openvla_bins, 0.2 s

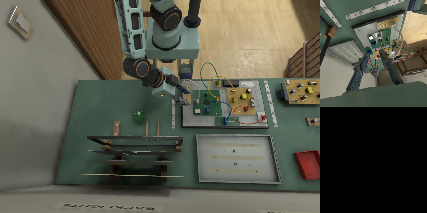R 108 -42 724, 65 28 71, 2 -93 36, 42. Base. Camera 880, -5 -36 -93

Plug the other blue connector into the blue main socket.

114 122 112 128 128 128 77 128 128 128
